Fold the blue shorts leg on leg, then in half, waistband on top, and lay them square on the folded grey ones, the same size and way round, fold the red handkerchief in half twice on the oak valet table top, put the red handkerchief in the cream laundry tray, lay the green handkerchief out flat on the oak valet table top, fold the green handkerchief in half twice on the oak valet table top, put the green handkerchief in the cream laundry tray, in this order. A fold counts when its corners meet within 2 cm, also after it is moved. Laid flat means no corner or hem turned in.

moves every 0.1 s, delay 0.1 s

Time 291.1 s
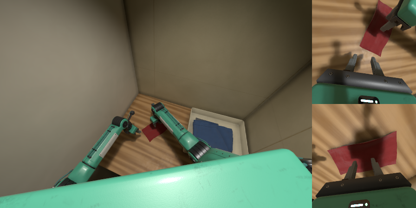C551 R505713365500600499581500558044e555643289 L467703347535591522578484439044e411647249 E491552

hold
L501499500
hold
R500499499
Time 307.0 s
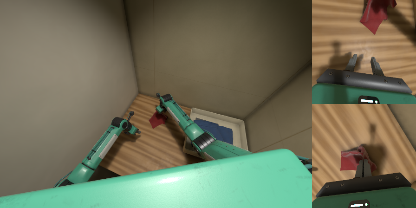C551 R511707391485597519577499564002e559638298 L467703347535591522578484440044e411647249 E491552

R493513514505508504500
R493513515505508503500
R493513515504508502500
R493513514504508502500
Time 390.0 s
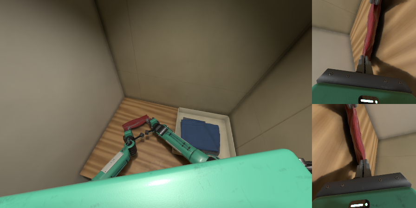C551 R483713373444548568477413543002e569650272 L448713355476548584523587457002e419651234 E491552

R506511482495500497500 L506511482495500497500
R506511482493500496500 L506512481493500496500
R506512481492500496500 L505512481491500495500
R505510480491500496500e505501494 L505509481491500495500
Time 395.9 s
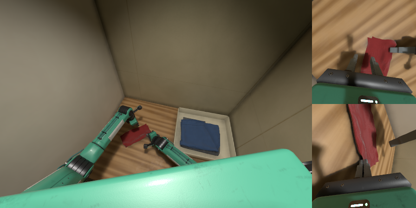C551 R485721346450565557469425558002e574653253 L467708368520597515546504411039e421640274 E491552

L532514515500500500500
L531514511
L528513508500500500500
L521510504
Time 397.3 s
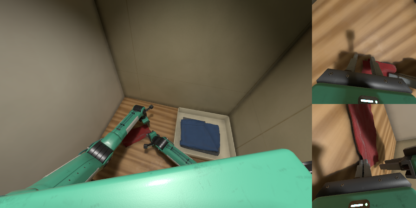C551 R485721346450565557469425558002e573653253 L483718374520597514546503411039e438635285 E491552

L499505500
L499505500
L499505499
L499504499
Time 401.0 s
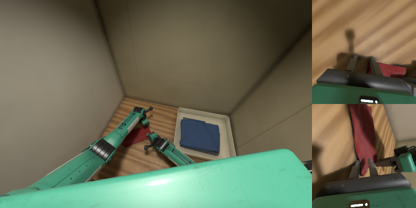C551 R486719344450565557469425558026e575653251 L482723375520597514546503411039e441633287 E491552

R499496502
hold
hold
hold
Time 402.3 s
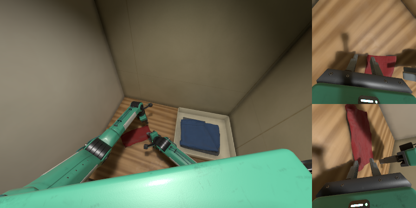C551 R488709340453569555470429564035e579653246 L481710373526597502527495404039e435632288 E491552

R499497491496503498500 L490485493495515498500
R499497492496502498510 L489487492495515498520
R500496494496502499500 L489490492495515498500
R500496495496503499510 L490493492495515498510
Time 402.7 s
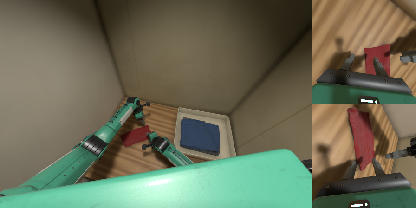C551 R487708337456573553470433568050e577653244 L477705371528596491508489401059e432630290 E491552

R500495496496503499500 L490495493497515498500
R499494497496504499510e489501497 L490496493499515498510
R498493497496504499500e488501497 L490498492500516499500
R498493496496504499510e489501498 L490498493500516499510
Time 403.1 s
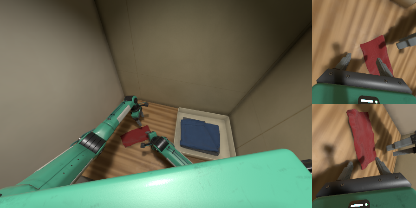C551 R487706335460577550474439574070e573653242 L472704368527594481482485403079e430627293 E491552

R498492497496503499500e491501500 L490498493499516499500
R498492498496503499510 L490497493499516499500
R498493499496504499500 L490498492500516499500
R498494498496504499500 L490498492500516499500
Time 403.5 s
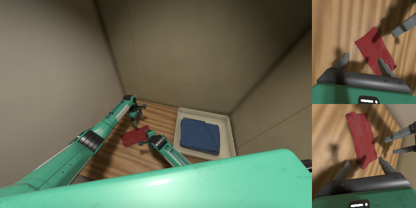C551 R486703335464581547477444579090e569654241 L468703365523594474459485410089e428626294 E491552

R497494497496504499500 L490499491500515499500
R498494497496504499500 L490499492500515498500
R498495498497504500500 L491500491501515498500
R498495498497504500500 L492500492502516497500
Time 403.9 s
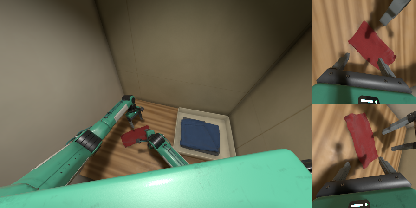C551 R485701334467583544481448584090e565654241 L464703362519594470440487421089e425626294 E491552

R498496498497504500500 L492501491503515496500
R497496498497504500500 L491502491504515496500
R497497498497504501500 L492504491504515497500
R497496498497504501500 L492504491503515497500
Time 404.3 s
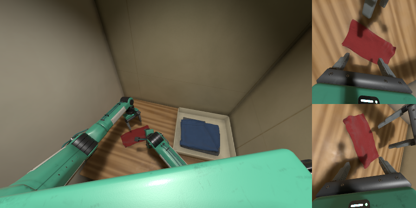C551 R484700334470585542487452587090e562654240 L460705359517594471423494436089e421628291 E491552

R499497498497504500500 L493504491503514497500
R498497498497504500500 L494504492503512497500
R498498498498503500500 L496503493502509497500
R499499498499502500500 L497501495501506498500
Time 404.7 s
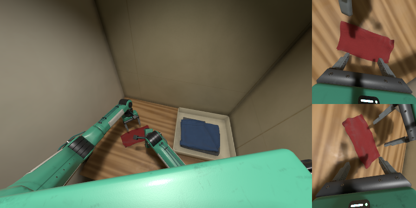C551 R483699333471587540491456589090e559654240 L458707356516594471414499449089e417629289 E491552

L499500497
L500500498500501500500
hold
hold
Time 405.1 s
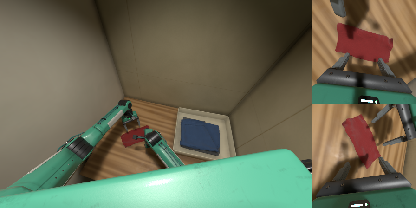C551 R483699333472587540492456590090e558654240 L457707355516594471412500453089e416629288 E491552

hold
R499499499499501501500
R496498500498502502500e499500506
R492498500498504503500e500501511
R488498500497507504500e501501515
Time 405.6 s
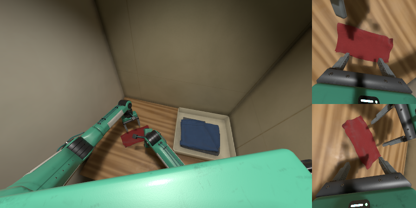C551 R482699333471587539495458590090e558654240 L457707355516594471412500453089e416629288 E491552

R484497499495510506500e501500519
R482497498493511507500e502499523
R480498498492513508500e502499527
R480499497491515508500e502499530
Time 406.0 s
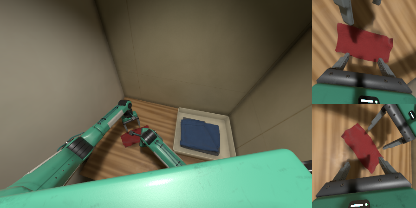C551 R474698333469588536515467593090e559654250 L457707355516594471412500453089e417629288 E491552

R481500497490517507500e502498532
R484502497490519506500e503496534
R487504498490520506500e503494534
R490505498490521505500e504493535
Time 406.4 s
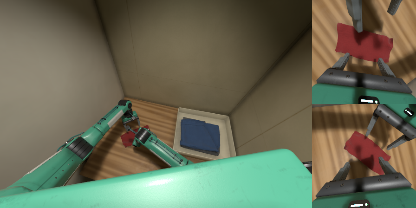C551 R466699332470590532542482589090e560652263 L457707355516594471412500453089e416629288 E491552

R494506499490522504500e503492535
R498508500491522503500e503492533
R502508501492521502500e503491531
R505508503493520501500e503490529
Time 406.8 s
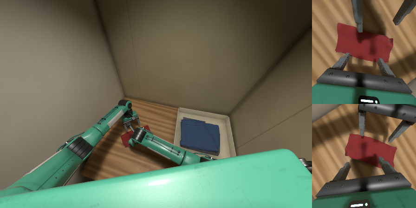C551 R464702332475592529568495573090e562649276 L457707355516594471412500453089e416629288 E491552

R507507504495519501500e503490526
R507507504496518500500e502491523
R507505504497515500500e501493519
R507504503498511500500e501494515
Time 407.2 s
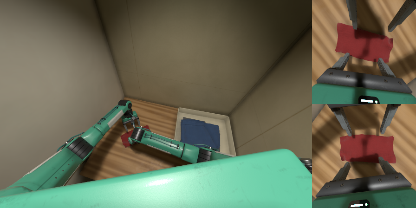C551 R466705334482594529583499555090e563646283 L457707355516594471412500453089e416629288 E491552

R506503502498508500500e501495510
Re499497506
R501500500500502500500
hold
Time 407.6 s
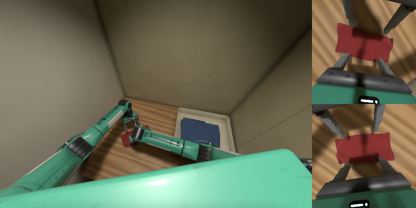C551 R468707335485595529589500546090e563644287 L457707355516594471412500453089e416629287 E491552

R501499499500500500500
R501499499
R501500500
R500504501 L502503500501501500500
R500508503500501500500 L504508500501502500500
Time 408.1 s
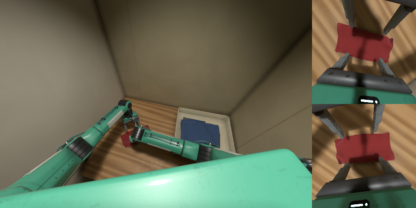C551 R468707335485595529589500546090e563644287 L457707355516594471412500453089e416629288 E491552

R500513504500502500500 L505512499500503500500
R500516505500503500500 L506515499500503501500
R500518504500503500500 L505517499501503501500
R499518503500502500500 L504518499501503501500
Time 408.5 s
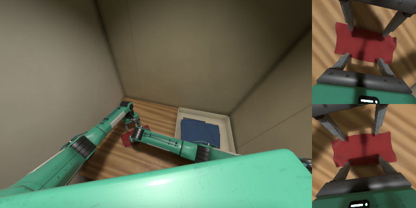C551 R468713337486595529590500544090e560645287 L459713355514595471410500457089e422629289 E491552

R500517502 L502517498
R500515501 L501515498
R500512500 L501511498
R500508499 L500507498
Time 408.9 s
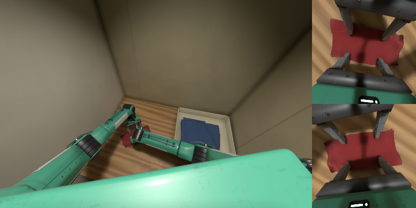C551 R468720338487595529591500542090e558645286 L460720355513595471409500459089e426629291 E491552

L500503498
hold
R501499500
hold
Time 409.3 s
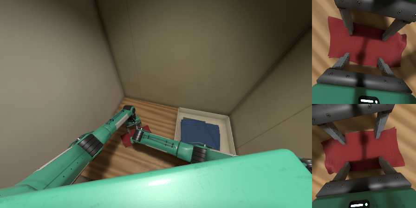C551 R468722338487595529590500543090e557645286 L460722355513595471409500459089e427629291 E491552

hold
R500499499
R500500499 L501500498
L501501498
R500501500 L501502498
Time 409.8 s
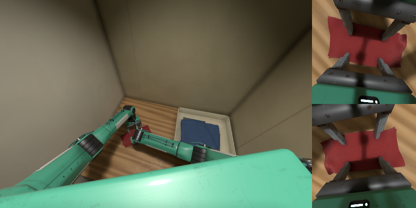C551 R468722338487595529590500543090e557645286 L460722355513595471409500459089e427629291 E491552

R500502500 L501502498
R500502500 L501502498
R500502500501501500495 L501503497500500500496
hold
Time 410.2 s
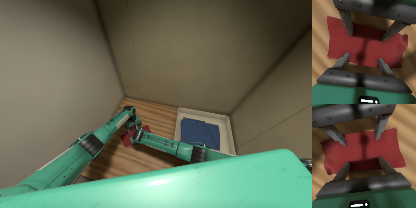C551 R467723339486595529591500542085e556645286 L460723355513595471409500459086e428629292 E491552

R501502500500500500495 L500502498500500500493
hold
R502502500500500499497
R501502500500500499490
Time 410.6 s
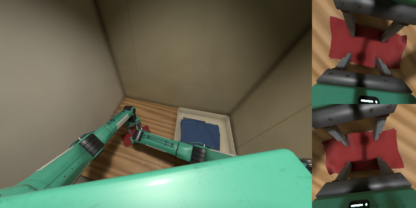C551 R467723339486595529591500542078e556645286 L460723355513595471409500459079e428629292 E491552

R501502500500500500496 L499502498500500500495
hold
L500502498500500500497
hold
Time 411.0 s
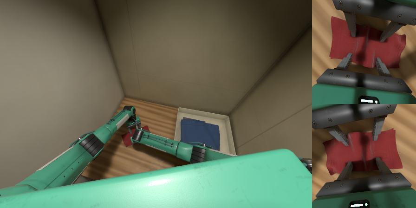C551 R467723339486595529591500542074e556645286 L460723355513595471409500459072e428629292 E491552

R501502499500500500494 L500502498500500500496
hold
hold
R501503499
R501503499500500499494 L499502498500500500492
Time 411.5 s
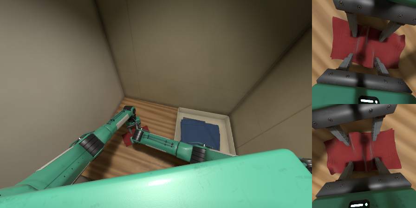C551 R467723339486595529591500542068e556645286 L460723355513595471409500459068e428629292 E491552

hold
R502502499500500500492 L499502498500500500495
hold
hold
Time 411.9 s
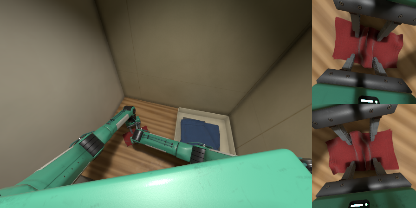C551 R467723339486595529591500542054e556645286 L460723355513595471409500459056e428629292 E491552

R501503499
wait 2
L500502498
hold
R502503499500500499496 L500502498500500500494
hold
R501502499
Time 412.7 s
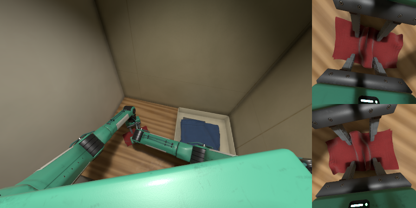C551 R467723339486595530591500542051e556645286 L460723355513595471409500459050e428629292 E491552

hold
R501503499500500500494 L500502498500500500495
hold
hold
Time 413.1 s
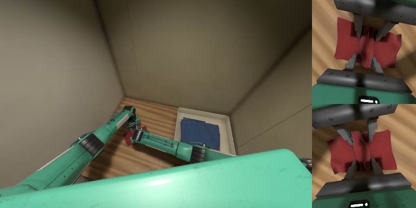C551 R467723339486595529591500542045e556645286 L460723355513595471409500459046e428629292 E491552

R502502499
R502503499500500499495 L499502498500500500494
hold
R501503499500500500495 L500502498500500500495
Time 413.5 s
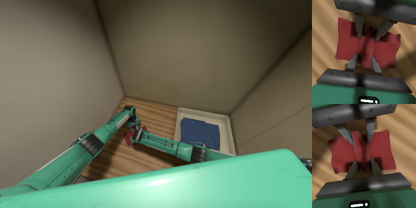C551 R467723339486595530591500542040e556645286 L460723355513595471409500459040e428629292 E491552

hold
R502502500500500499495 L500502498500500500495
hold
R501503499500500500494 L499502498500500500494
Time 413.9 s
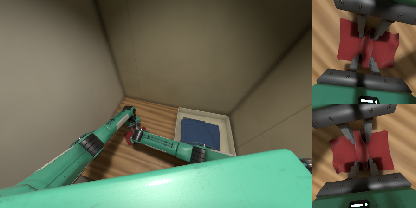C551 R467723339486595530591500542031e556645286 L460723355513595471409500459031e428628292 E491552

hold
R502502499
L500502498
hold
hold
